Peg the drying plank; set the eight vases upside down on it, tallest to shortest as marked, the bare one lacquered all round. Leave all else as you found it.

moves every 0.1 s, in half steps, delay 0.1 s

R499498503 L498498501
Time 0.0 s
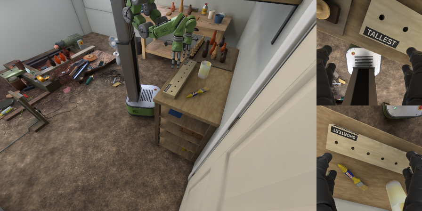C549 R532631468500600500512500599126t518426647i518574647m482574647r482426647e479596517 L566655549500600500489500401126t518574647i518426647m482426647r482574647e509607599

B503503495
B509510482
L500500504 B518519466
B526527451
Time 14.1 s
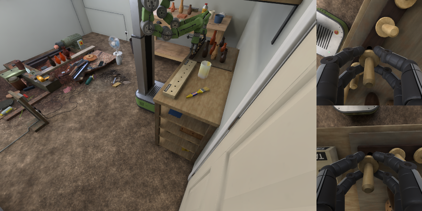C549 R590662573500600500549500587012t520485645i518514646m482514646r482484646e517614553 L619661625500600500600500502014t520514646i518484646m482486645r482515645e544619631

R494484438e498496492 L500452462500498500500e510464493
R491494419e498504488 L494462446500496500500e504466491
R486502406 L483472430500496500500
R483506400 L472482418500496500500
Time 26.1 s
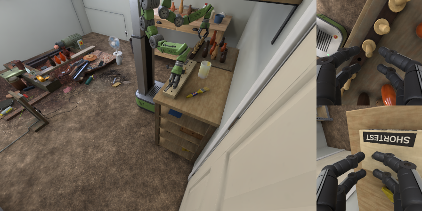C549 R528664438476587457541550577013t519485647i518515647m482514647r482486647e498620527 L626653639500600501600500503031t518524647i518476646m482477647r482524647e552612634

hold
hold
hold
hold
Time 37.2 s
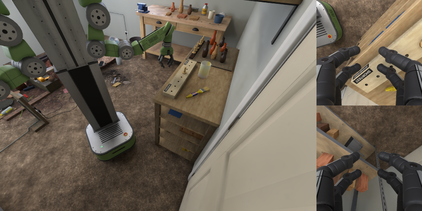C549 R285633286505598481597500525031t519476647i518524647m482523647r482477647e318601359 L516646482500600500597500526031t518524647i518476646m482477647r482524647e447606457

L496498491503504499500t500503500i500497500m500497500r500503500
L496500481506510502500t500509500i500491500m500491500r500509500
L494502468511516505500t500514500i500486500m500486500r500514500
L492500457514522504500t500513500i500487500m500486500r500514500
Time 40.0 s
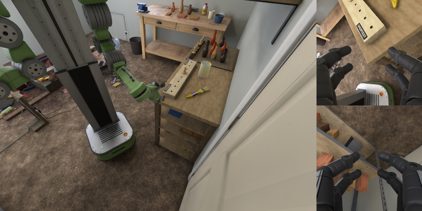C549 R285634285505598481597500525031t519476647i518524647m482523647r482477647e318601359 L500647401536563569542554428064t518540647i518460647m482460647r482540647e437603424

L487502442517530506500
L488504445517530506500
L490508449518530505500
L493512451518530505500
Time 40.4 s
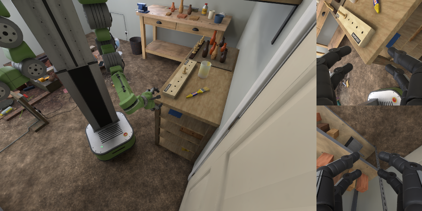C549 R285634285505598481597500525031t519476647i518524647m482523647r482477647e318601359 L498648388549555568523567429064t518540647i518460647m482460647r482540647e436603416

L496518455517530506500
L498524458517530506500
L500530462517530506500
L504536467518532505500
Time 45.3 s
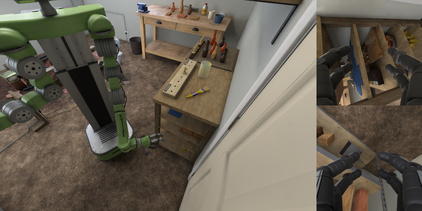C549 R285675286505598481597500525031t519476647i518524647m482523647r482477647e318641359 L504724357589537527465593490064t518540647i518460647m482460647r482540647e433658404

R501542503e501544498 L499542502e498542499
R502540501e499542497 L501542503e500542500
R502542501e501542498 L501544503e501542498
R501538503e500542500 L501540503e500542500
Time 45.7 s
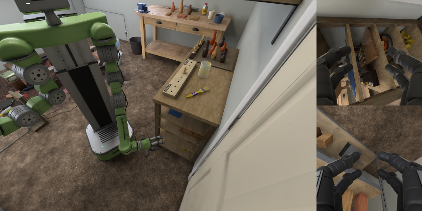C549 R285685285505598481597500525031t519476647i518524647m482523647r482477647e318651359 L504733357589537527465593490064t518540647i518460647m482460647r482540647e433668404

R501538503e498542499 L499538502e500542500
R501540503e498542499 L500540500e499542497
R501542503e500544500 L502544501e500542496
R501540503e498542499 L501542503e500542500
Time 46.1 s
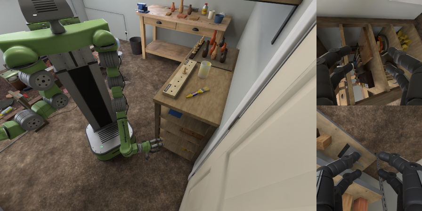C549 R285694286505598481597500525031t519476647i518524647m482523647r482477647e318660359 L504743357589537527465593490064t518540647i518460647m482460647r482540647e433677404

R499540502e498542499 L501542503e500542500
R499540502e498542499 L499542502e501542498
R501538503e501542498 L499540502e500542500
R501538503e501542498 L500538500e500540500
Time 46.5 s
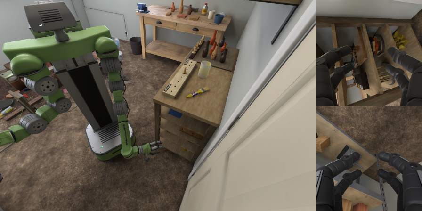C549 R285703286505598481597500525031t519476647i518524647m482523647r482477647e318669359 L504752357589537527465593490064t518540647i518460647m482460647r482540647e433687404

R502538501e501542498 L502538501e500540500
R502538501e501540498 L501538503e500540500
R501536503e500538500 L501538503e500540500
R501538503e500540500 L501540503e501540498
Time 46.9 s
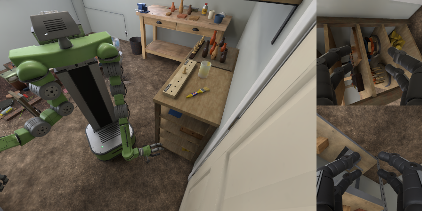C549 R285712285505598481597500525031t519476647i518524647m482523647r482477647e318678359 L504761357589537527465593489064t518540647i518460647m482460647r482540647e433696404

R501540503e500542500 L500540500e499540497
R499540502e500542500 L500542500e499540497
R499540502e498542499 L499542502e501540498
R502536501e499540497 L501538503e500540500
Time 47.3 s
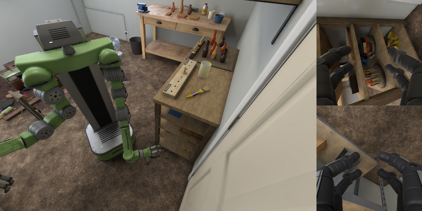C549 R285721286505598481597500525031t519476647i518524647m482523647r482477647e318687359 L504770357589537527465593490064t518540647i518460647m482460647r482540647e433705404

R502536501e501540498 L502538501e500540500
R501536503e500538500 L502536501e500540500
R501532503e500536500 L499532502e498538503
R501524503e499530497 L499526502e500536504
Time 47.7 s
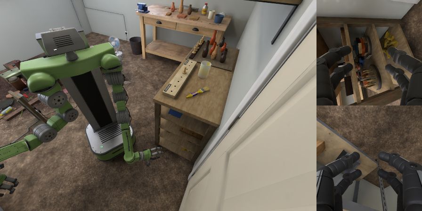C549 R285730286505598481597500525031t519476647i518524647m482523647r482477647e318696359 L504778357589537527465593489064t518540647i518460647m482460647r482540647e433714404

R499518502e499524497 L499520502e498528503
R499512502e499516497 L502512501e500516500
R501506503 L502506501
hold
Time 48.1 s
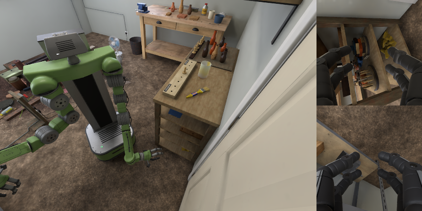C549 R285733286505598481597500525031t519476647i518524647m482523647r482477647e318701359 L504782357589537527465593489064t518540647i518460647m482460647r482540647e432720405

hold
hold
R500500500e501500498 Le500502500
R500504500e499506497 L499504502e500506500
R501510503e500514500 L499512502e501512498
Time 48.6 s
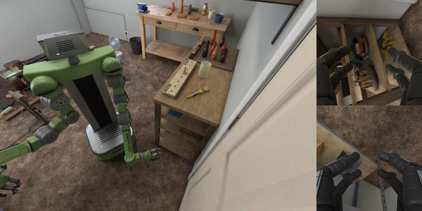C549 R285734285505598481597500525031t519476647i518524647m482523647r482477647e318701359 L504782357589537527465593489064t518540647i518460647m482460647r482540647e432720405

R501518503e500520500 L500522500e501520498
R499526502e500528500 L502528501e501526498
R500536500e500534500 L502534501e500530496
R502542501e502540501 L499542502e502532494
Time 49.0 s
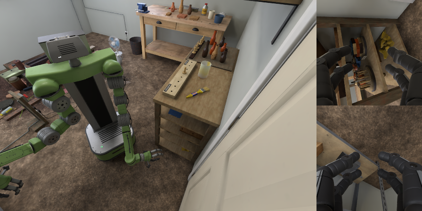C549 R285739286505598481597500525031t519476647i518524647m482523647r482477647e318706359 L504788357589537527465593490064t518540647i518460647m482460647r482540647e432724404

R502540501e502540501 L499542502e500536496
R501534503e500538500 L499538502e500538500
R501534503e500538500 L502536501e500538500
R501536503e500538500 L502538501e501538498
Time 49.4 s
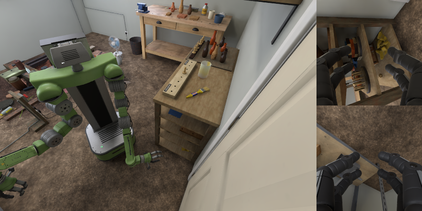C549 R285748286505598481597500525031t519476647i518524647m482523647r482477647e318714359 L504797357589537527465593489064t518540647i518460647m482460647r482540647e433732404

R500538500e500540500 L499538502e501538498
R500536500e499538497 L499536502e500538500
R499532502e500536500 L500534500e500538500
R501536503e500538500 L502538501e501538498
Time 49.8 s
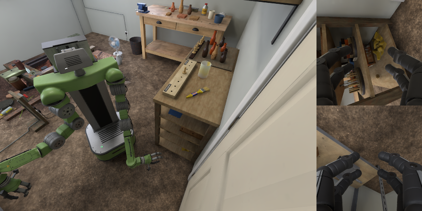C549 R285757285505598481597500525031t519476647i518524647m482523647r482477647e318723359 L504805357589537527465593490064t518540647i518460647m482460647r482540647e433740404

R501538503e500540500 L501538503e501538498
R502536501e500538500 L499538502e500538500
R500534500e500536500 L500536500e500536500
R500536500e500538500 L500536500e501536498
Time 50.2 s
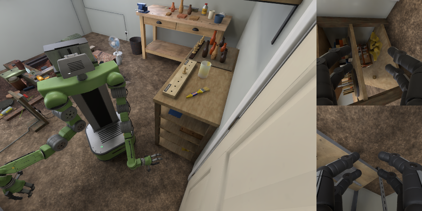C549 R285765286505598481597500525031t519476647i518524647m482523647r482477647e318731359 L504814357589537527465593490064t518540647i518460647m482460647r482540647e433749404

R499536502e500538500 L500536500e501536498
R501536503e500538500 L499538502e500538500
R501536503e500538500 L501538503e500538500
R502532501e499536497 L502534501e499536502
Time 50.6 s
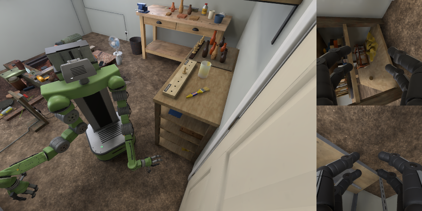C549 R285773286505598481597500525031t519476647i518524647m482523647r482477647e318739359 L504822358589537527465593490064t518540647i518460647m482460647r482540647e433757403

R500532500e499536497 L500532500e500536500
R500534500e500536500 L500534500e500536500
R501534503e500536500 L500536500e500536500
R501534503e500538500 L500536500e500536500
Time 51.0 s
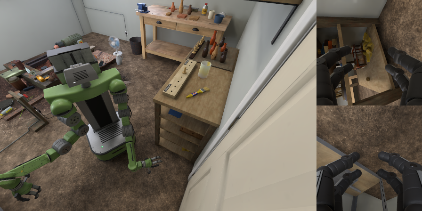C549 R285781286505598481597500525031t519476647i518524647m482523647r482477647e318747359 L504830357589537527465593490064t518540647i518460647m482460647r482540647e433765404

R499536502e500538500 L499538502e501536498
R500536500e500536500 L499536502e500536500
R502532501e500536500 L500534500e500536500
R502532501e500536500 L502536501e500536500
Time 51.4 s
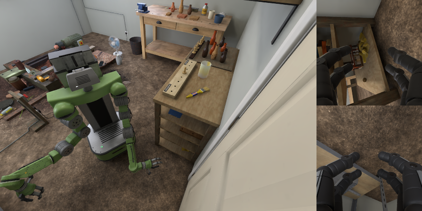C549 R285790286505598481597500525031t519476647i518524647m482523647r482477647e318755359 L504838357589537527465593490064t518540647i518460647m482460647r482540647e433773404

R500534500e500536500 L502536501e500536500
R499534502e498538499 L500534500e500536500
R499534502e500538500 L500534500e500536500
R500534500e500536500 L499536502e500536500
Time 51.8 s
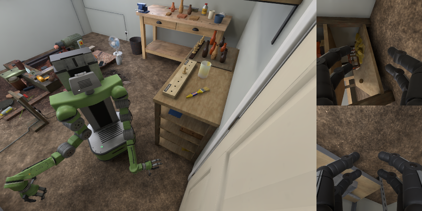C549 R285797286505598481597500525031t519476647i518524647m482523647r482477647e318764359 L504846357589537527465593489064t518540647i518460647m482460647r482540647e433781404

R502534501e500536500 L499534502e500536500
R502532501e500536500 L500534500e500534500
R502530501e500534500 L500532500e500534500
R500526500e498530499 L500526500e500534504
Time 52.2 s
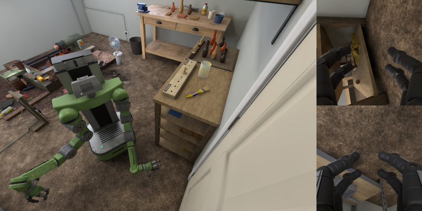C549 R285805286505598481597500525031t519476647i518524647m482523647r482477647e318771359 L504854357589537527465593490064t518540647i518460647m482460647r482540647e433789404

R499518502e498524496 L500518500e497530508
R499510502e499514497 L502510501e500518504
L500504500e500504500
L500500500e499498497
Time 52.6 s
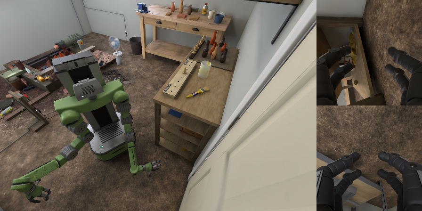C549 R285809286505598481597500525031t519476647i518524647m482523647r482477647e318777359 L504857358589537527465593490064t518540647i518460647m482460647r482540647e432795405

Re501502498 Le500500500
hold
hold
R496504502502500504500t500496500i500504500m500505500r500495500 L500500504496498500500t500495500i500504500m500505500r500496500
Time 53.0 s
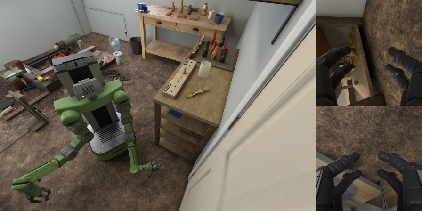C549 R285809286505598481597500525031t519476647i518524647m482523647r482477647e318777359 L504857358589537527465593490064t518540647i518460647m482460647r482540647e432795405

R492512505505498508500 L499502509491492499500t500490500i500510500m500510500r500490500
R488522507507496512500 L499504516484486499500t500488500i500512500m500512500r500488500
R483530508509496515500 L500506522478484500500t500488500i500512500m500512500r500488500
R478536512510494521500 L499506528474480500500t500496499i500505499m500506499r500494499
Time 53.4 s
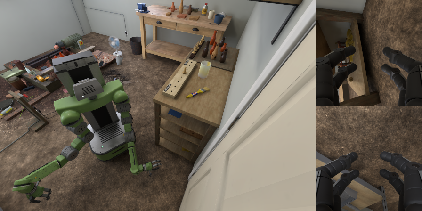C549 R283813287499599486596505527039t519472647i518527647m482528647r482472647e318777359 L504858360587539530466592479043t518529647i518470647m482470647r482531647e433795406

R475538513511494524500 L498508529471476501500t500488496i500517495m500517495r500483495
R474540514513492525500 L496508528471476501500t500498500i500503500m500502500r500497500
R475536513514490526500 L494506527474476500500t500492498i500510497m500511497r500489497
R475534513514490526500 L494506527474474500500t500504502i500495502m500495502r500505502
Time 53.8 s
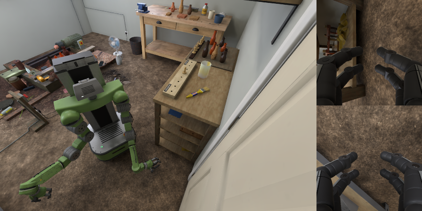C549 R277821290482598494592519534039t519472647i518528647m482528647r482472647e320781359 L503860366581546536472585455024t518521645i518480645m482481645r482520645e433797410

R475530513513490525500 L496506526472474499500t500503501
R478528512514488523500 L494506525472474499500r500506502
R480524509513488525500 L491506525474474500500
R479522508513488525500 L491504525474474500500
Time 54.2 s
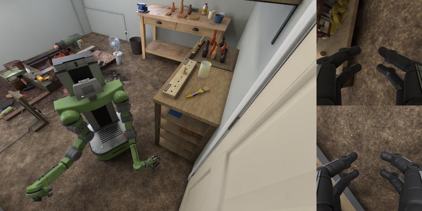C549 R271828292465593502584531544039t519472647i518528647m482528647r482472647e323784360 L502862372574554541483573434030t518523646i518477646m482478646r482523646e433799414

R480518506513486525500 L491504525475474498500
R482518505514486523500 L490506522475474498500
R485516505512484522500 L489504521475474498500
R485514502511484524500 L487504520474472500500
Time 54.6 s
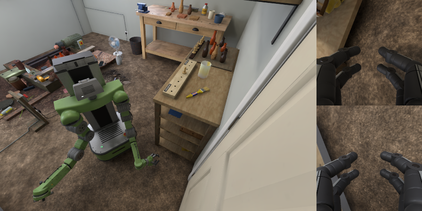C549 R266832294448585507573540556039t519472647i518528647m482528647r482472647e325788361 L499863377566561543498559419031t518523646i518477646m482477646r482523647e432800418

R486512500511484524500 L487502520474472500500
R489510498512482522500 L485502519477472499500
R492508497512482522500 L485502519477472499500
R493508496510482521500 L485500516477472499500
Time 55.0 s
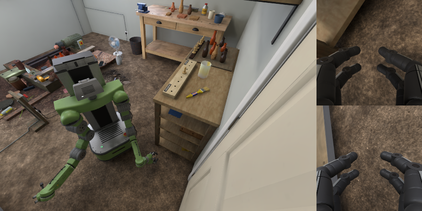C549 R263835293434574507557545569039t519472647i518528647m482528647r482472647e328791362 L496864382557569543517542411031t518523646i518477646m482477646r482523647e432801423

R494508494511482519500 L485500516477472499500
R495508492511480519500 L483498515477472499500
R499506490511480519500 L483498515478470500500
R501506491511480519500 L483498515477470502500
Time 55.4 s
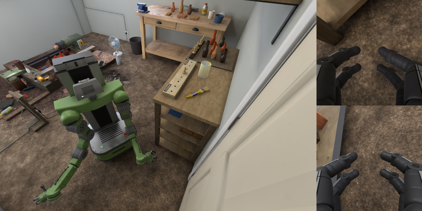C549 R261837292423563502540545580039t519472647i518528647m482528647r482472647e330794364 L492864385549577542536525410031t518523646i518477646m482477646r482523647e431802428

R500506488511480519500 L483496513477470502500
R504506486510478518500 L481496511478470500500
R508504484510478518500 L481494511478470500500
R510506485510478518500 L479492510480470502500
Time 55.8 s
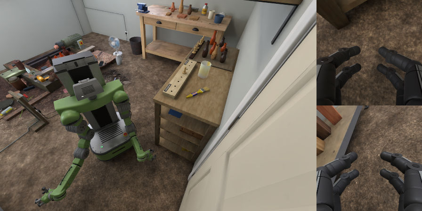C549 R262838289415552495520542588039t519472647i518528647m482528647r482472647e332796366 L487863388539584538556511418031t518523646i518477646m482477646r482523647e429803432

R512508484511478516500 L480492509480470502500
R514508483511478516500 L480490509479470503500
R516508482511476516500 L479488508481470504500
R518508483511476516500 L477488507481468504500
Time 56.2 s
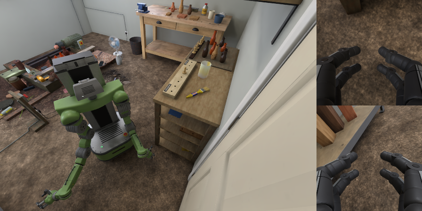C549 R264840284410542484500535594039t519472647i518528647m482528647r482472647e334799368 L483861390529590532573500432031t518523646i518477646m482477646r482523647e428803437

R519510481511476516500 L477486507481468504500
R522512481510476514500 L477486507481468504500
R526512481510476514500 L477484507482468505500
R528514482510476514500 L475482506482468505500
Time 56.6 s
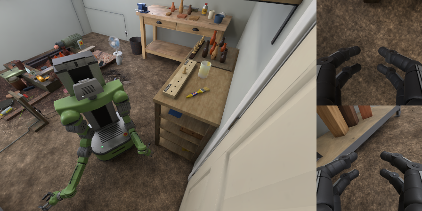C549 R269842280410533471479526594039t519472647i518528647m482528647r482472647e335801371 L477859391520595524588494453031t518523646i518477646m482477646r482523647e426804441

R528516482511476512500 L475480503482470505500
R530516483513476513500 L475478503484470506500
R531518484512476515500 L475476503483468508500
R534518484511476512500 L475474503483468508500
